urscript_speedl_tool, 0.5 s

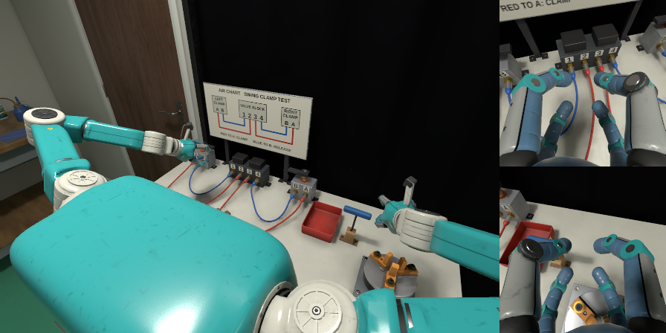R 367 503 512, 23 55 80, 55 60 -58, 37, tips 0 -25 123, 25 0 123, 0 25 123, -25 0 124. L -191 503 850, 62 55 56, 76 -61 -24, 37, tips 0 25 123, 25 0 123, 0 -25 123, -25 0 123. Base. Camera 719, -2 55 83, 100 4 0

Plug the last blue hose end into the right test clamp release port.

halt
